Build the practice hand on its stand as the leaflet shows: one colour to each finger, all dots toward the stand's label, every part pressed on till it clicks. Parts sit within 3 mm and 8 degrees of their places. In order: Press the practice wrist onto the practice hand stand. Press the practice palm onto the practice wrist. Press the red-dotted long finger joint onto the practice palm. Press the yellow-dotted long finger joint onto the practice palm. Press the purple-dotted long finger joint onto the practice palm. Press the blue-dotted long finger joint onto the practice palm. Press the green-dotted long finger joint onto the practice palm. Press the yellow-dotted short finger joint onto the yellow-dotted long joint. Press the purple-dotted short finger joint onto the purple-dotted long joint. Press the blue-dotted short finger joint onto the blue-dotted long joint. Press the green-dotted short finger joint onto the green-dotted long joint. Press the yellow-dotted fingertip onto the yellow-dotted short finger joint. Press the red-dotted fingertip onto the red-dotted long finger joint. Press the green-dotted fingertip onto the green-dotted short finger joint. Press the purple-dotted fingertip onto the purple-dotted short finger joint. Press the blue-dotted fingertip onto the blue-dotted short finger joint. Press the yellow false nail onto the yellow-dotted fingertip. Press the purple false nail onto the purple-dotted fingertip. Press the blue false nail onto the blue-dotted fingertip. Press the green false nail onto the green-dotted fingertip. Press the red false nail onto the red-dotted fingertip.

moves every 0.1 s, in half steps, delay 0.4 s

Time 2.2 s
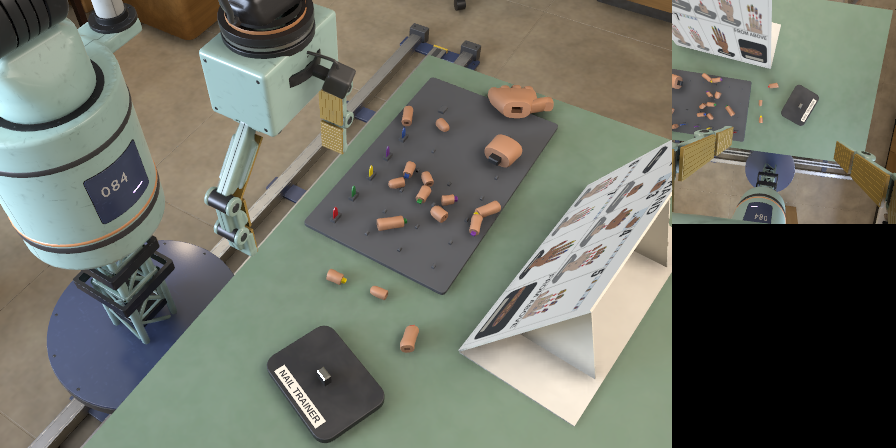C551 R480663393500600500444500417176e416495446

hold
R503500504500496498500
R508498509501492496500
R518498519501482494500
R530502528500472492460
R546508543501466487460
R556514554503464485460
R565522564503462485460
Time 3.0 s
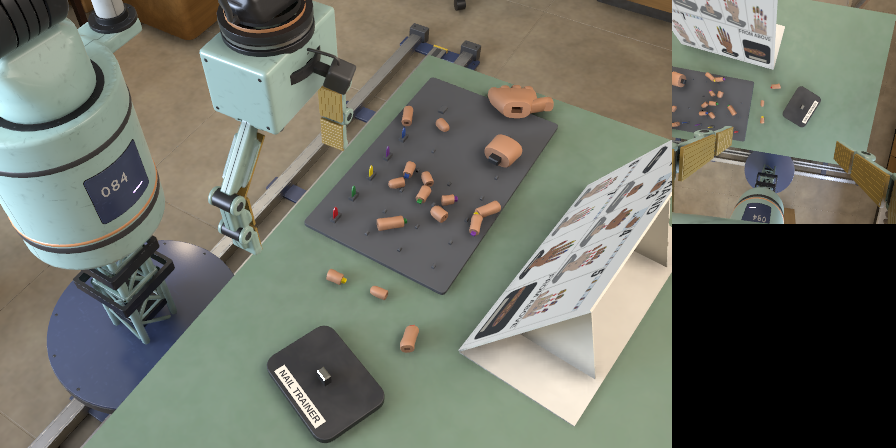C551 R482663395502600500450502413176e415495447

R572530571503462485460
R577536574503464485460
R577540574505466485460
R577544576505468485465
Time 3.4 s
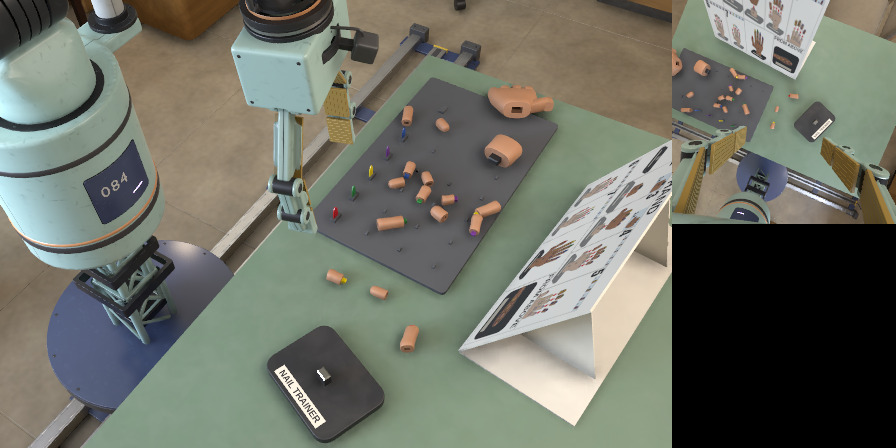C551 R493665405510599502474505404135e419495450

R577546576505468485500
R577548576505470485500
R577548576505470485500
R575550574505470487500
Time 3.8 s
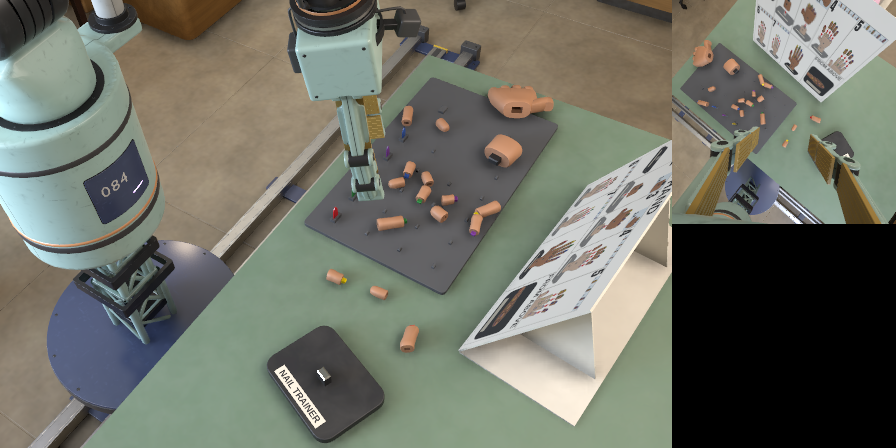C551 R509674420516598507499507400081e430499451

R575550574505470487500
R574554572505472485500
R574554572505472485500
R572556573505470485500
